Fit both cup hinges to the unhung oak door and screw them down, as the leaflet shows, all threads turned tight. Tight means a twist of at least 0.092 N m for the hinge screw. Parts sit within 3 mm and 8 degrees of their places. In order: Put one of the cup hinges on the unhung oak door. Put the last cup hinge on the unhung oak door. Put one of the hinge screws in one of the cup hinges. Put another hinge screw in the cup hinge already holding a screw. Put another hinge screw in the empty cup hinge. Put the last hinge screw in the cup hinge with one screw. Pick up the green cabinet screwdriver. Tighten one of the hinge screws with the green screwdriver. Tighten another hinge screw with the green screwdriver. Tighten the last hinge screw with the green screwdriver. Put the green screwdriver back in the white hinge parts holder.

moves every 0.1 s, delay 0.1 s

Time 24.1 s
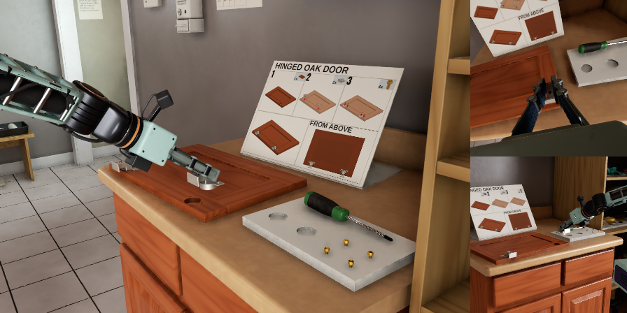C517 R481573458565557550562499421015e403500347

R478522516501499500500
R489515508
R496506502
R499501500
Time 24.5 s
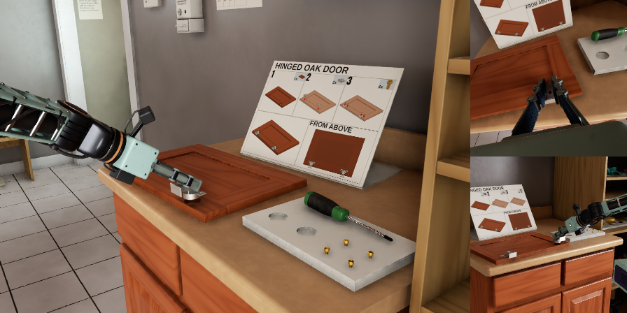C517 R473580464564557551562500422015e406509348

hold
hold
hold
R501502501500499500500
R502504502
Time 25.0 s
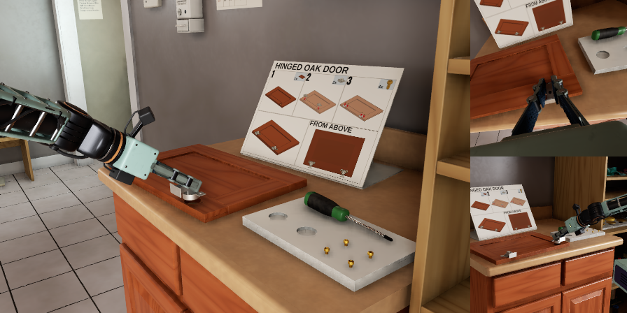C517 R473580464564557551563500422015e406509348

R501504502
R500502501
R500501500
hold
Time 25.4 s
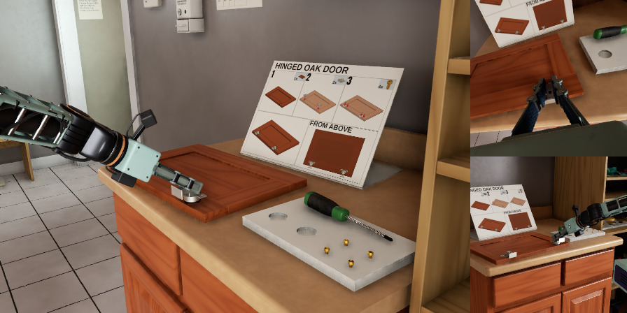C517 R474582464564557552563500423015e406511349

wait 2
R500501500
R500502500
R500504500
R500504500
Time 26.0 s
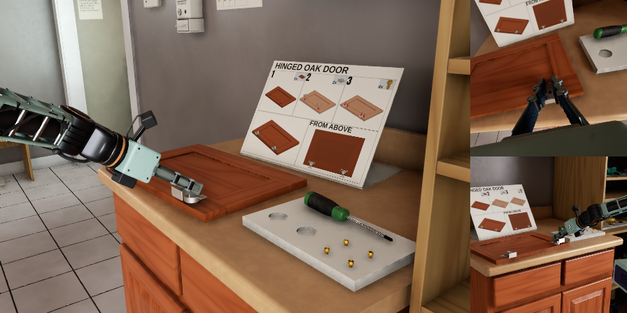C517 R474582464564557552563500423015e407511349

R500505500
R500505500
R500504500
R500503500
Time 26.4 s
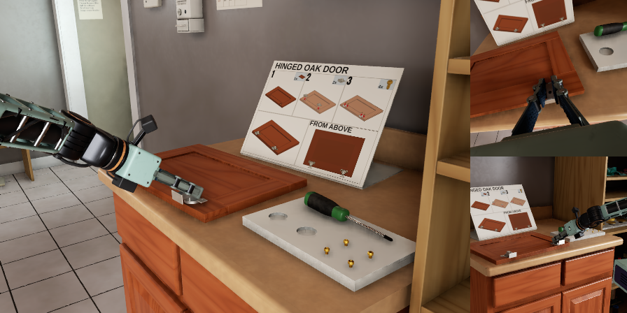C517 R474584464564557552563500423015e407513349

hold
hold
hold
R500501500500500501512
hold
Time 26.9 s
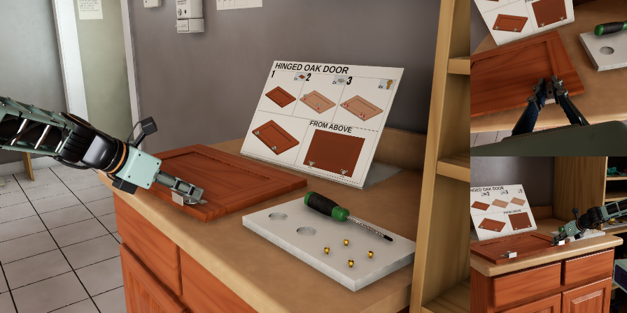C517 R474585464564557552563499423015e407514349

R500501500500500500500
hold
hold
hold
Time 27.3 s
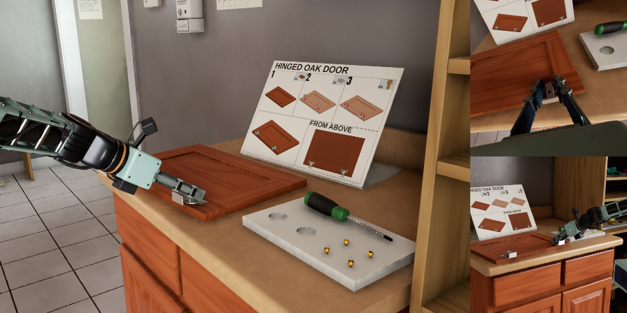C517 R474585464564557552563500423027e407514349

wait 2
R500494500
R500486500
R500480500
R500478500
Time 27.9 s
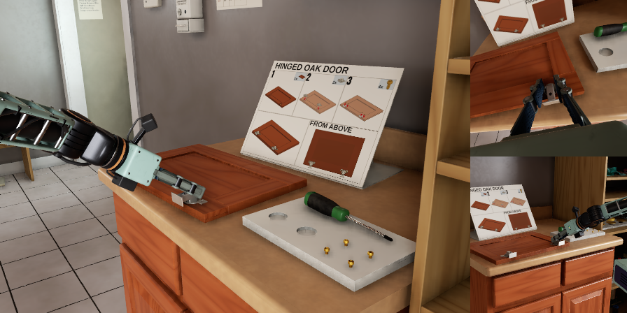C517 R474583464564557552563500423027e407511349

R500478500
R500478500
R500486500
hold
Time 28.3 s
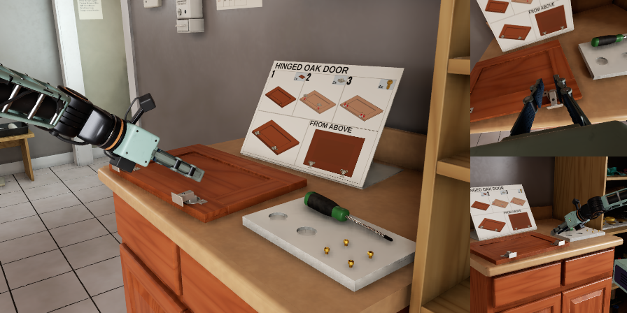C517 R474573464564557552563500423027e405502349

hold
hold
hold
B506499500
B518497500
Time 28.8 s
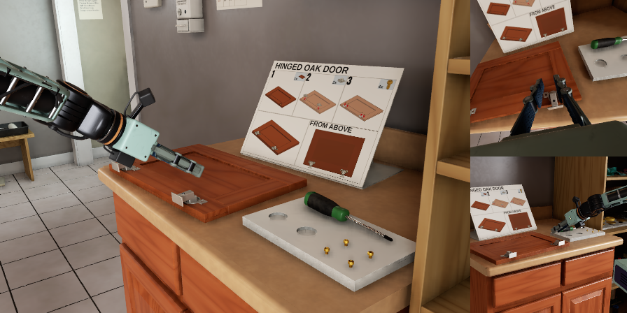C517 R474572464564557552563500423027e404501349

B531495500
B542494499
B550492499
B558491499
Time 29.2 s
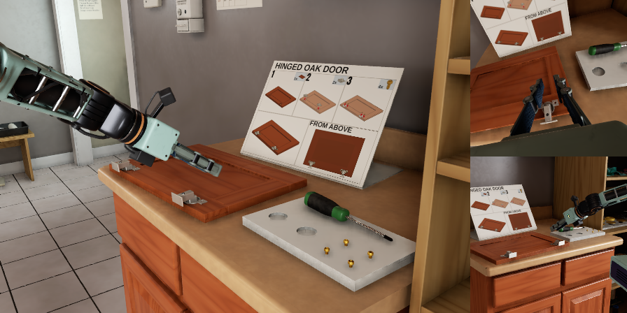C517 R486572465564557552563500422027e416501350

B562491500
B564491500
B562490499
B558491499
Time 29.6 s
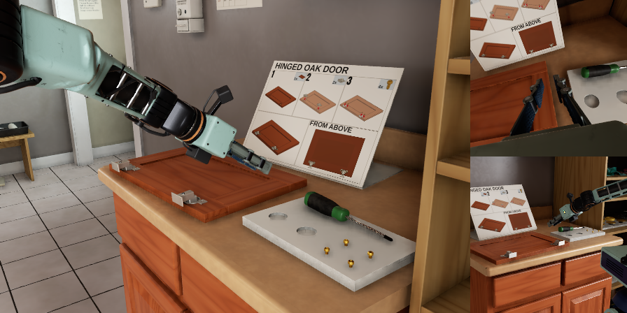C517 R512572467564557552563500422027e443501352

B553492499
B544493500
B533494500
B521497500
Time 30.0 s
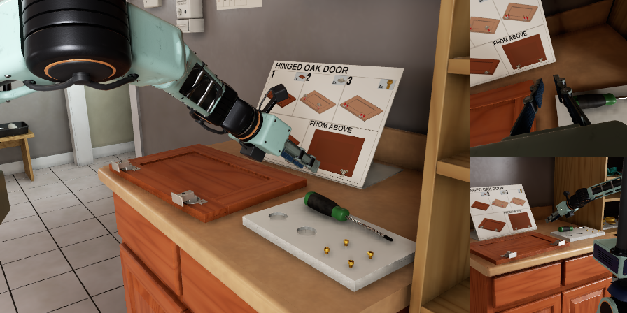C517 R536572469564557552563500422027e466501354

B509499500
hold
hold
hold
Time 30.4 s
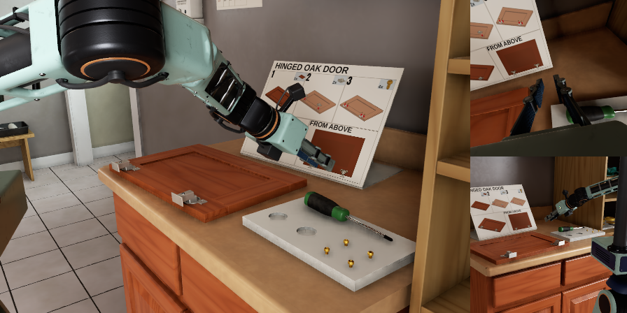C517 R542572469564557552563500422027e472501354

hold
R499497494497497498495
R498493488492493495500
R498493486486487490500
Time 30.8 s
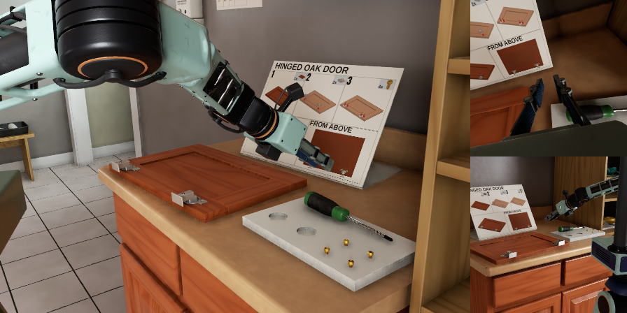C517 R541571468564557552564498423025e471500354

R498497488480481486500
R499500485475476483500
R498499482472474482500
R497500480471473481500
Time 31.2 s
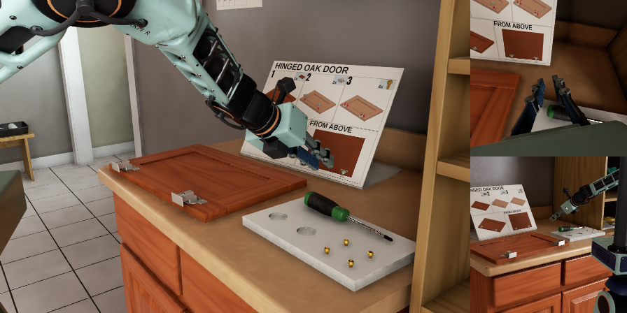C517 R541569462562559552578465448022e465485356

R497501482471473481500
R498501482472474481500
R498500483472473481500
R498501483472472481500
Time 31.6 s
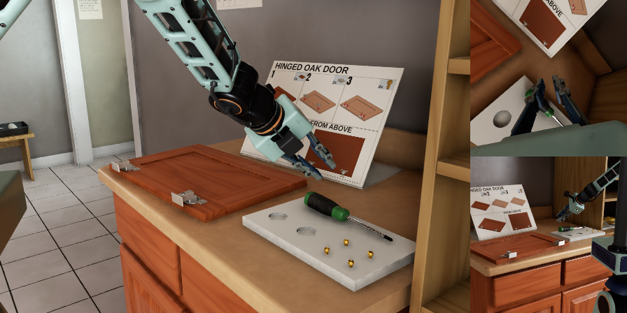C517 R540569454559563550572431502022e458470363

R498501483472471483500
R498501483473469485500
R498501483474467487500
R498502482474468489500
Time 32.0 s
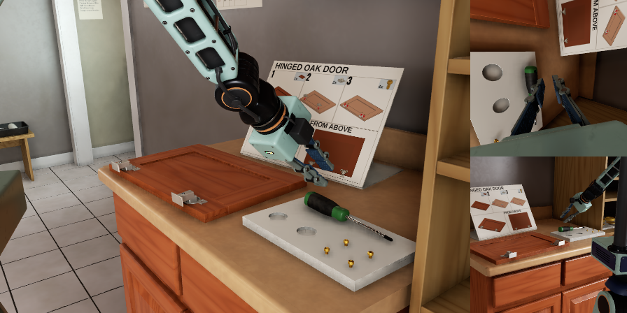C517 R539569447555568549537428559022e453462368

R498501483474468489500
R497500484474467489500
R498500483474467489500
R499500483474467488500
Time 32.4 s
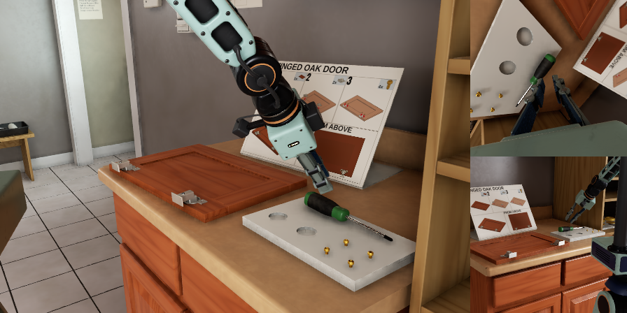C517 R538569440544578545488456589022e451459371

R499501483475467489500
R499500483477465491500
R498500484479463494500
R498501484482461498500
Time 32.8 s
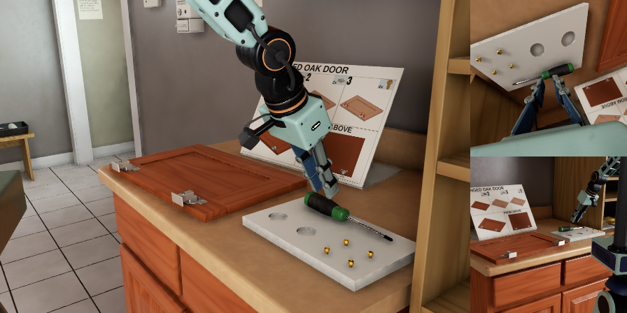C517 R537569433538586535439494579022e450458371

R498501484483459501500
R498500483484459502500
R498500484485459503500
R498501485485459503500
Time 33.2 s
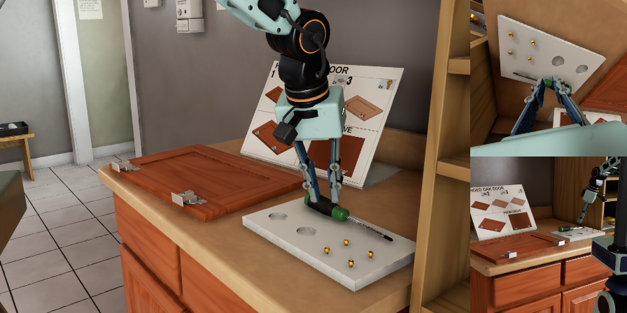C517 R537570426520594529405511529022e455466364

R498502486484459502500
R498503487484459502500
R498505486485461502500
R498512480488469502500
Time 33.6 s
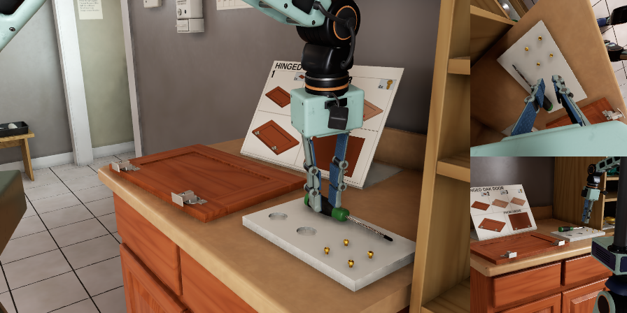C517 R536570420504599513406508467022e462473366

R498518475492480501500e506510496
R497522477496491500500e503510490
R497522482
R499514490500500500500
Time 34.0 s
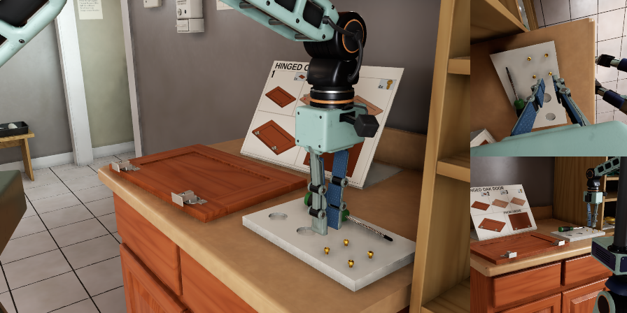C517 R535578411500600500422500437022e465478365

R500505497
hold
hold
hold
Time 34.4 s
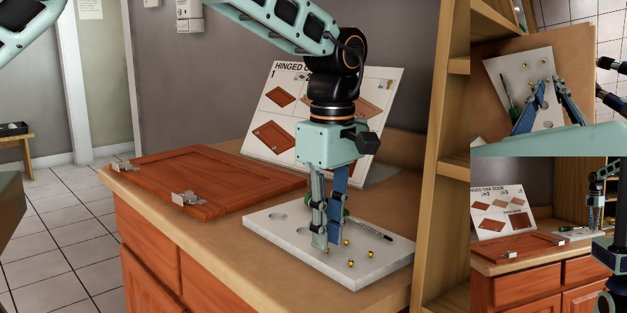C517 R534581408500600500422500437022e465479363

R500501500
hold
hold
R500499503
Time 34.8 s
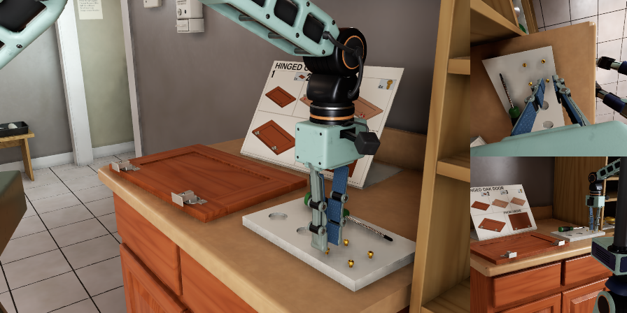C517 R534581408500600500422500437022e465479364

R499499505
R500499504
R500500502
hold
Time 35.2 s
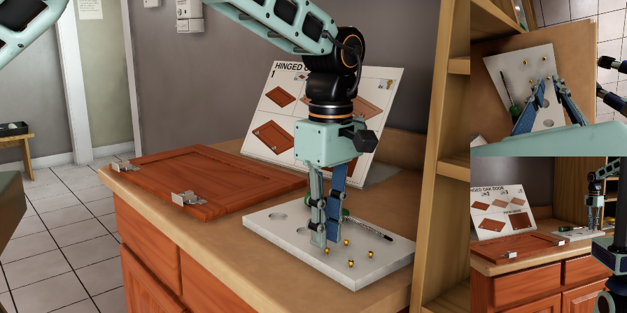C517 R534581410500600500422500437022e465479364

hold
hold
R500504500500500500496
R500508500
R500509500
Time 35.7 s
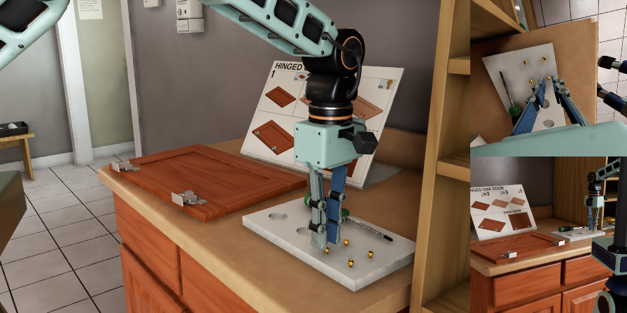C517 R534582410500600500422500437018e466479364

R500507500
R500504500
hold
hold
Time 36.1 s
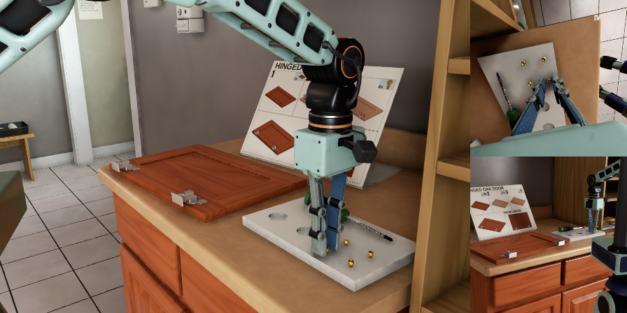C517 R534585410500600500422500437018e467480365

R500500500500500500482
hold
hold
hold
hold
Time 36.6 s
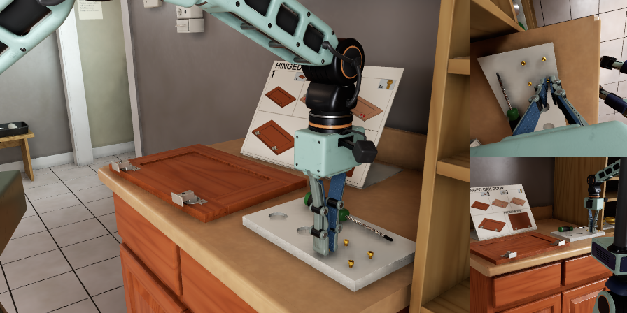C517 R534585410500600500422500437008e467480365

hold
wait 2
R500495500
R499487502
R493476508
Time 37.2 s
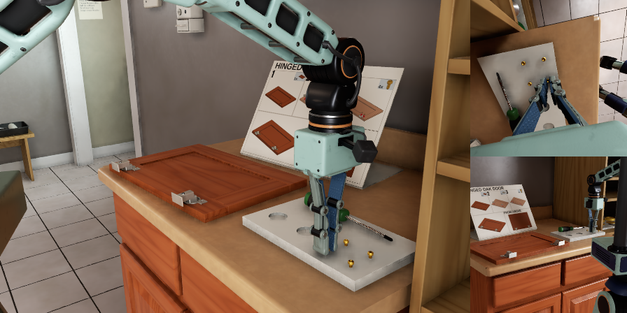C517 R534584410500600500422500437008e466480365

R486470516
R476476526
R469485536
R465494540e493484514
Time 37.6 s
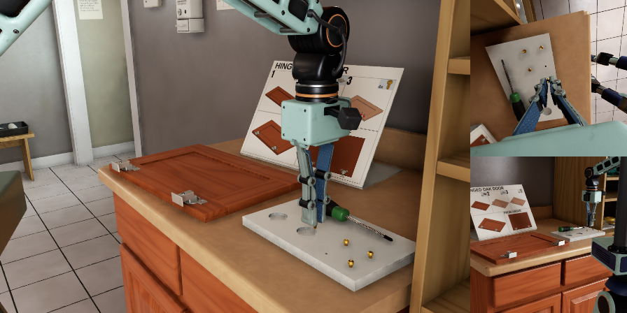C517 R528574416500600501422501437008e462472367

R464498542e495488515
R465500541500500500500e495489517
R464500541
R464500540
